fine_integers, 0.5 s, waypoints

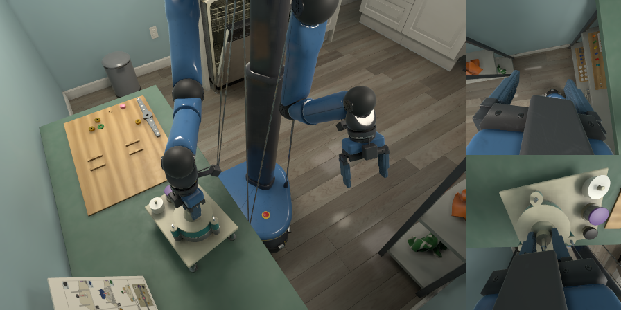R 559 106 175, 1 -1 -100, -33 -94 0, 34. L 254 497 237, 24 40 -88, 66 -73 -15, 94. Base. Camera 838 447 930, -52 -35 -78, -52 86 -4
55882,10625,17489,30927,-5257,159,3418,25403,49681,23714,-26195,-9560,-5429,9400,0,0,0

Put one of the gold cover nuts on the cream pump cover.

55920,10633,18656,31043,-5278,242,3421,25456,49695,23729,-26194,-9559,-5426,9400,-11,-9,4
